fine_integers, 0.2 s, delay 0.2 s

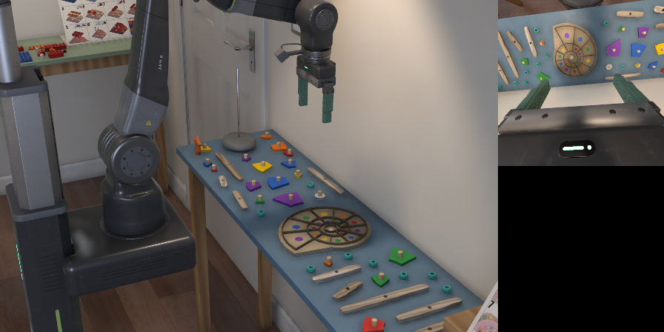R 506 -50 328, 0 0 -100, 0 100 0, 110. Base. Camera -278 -1510 981, 35 83 -44, 92 -39 -2
50629,-4952,32760,2,-31400,-2,11000,0,0,0

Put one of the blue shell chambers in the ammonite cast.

51027,-1121,31266,-867,-31383,-18,7000,-3,-11,-1
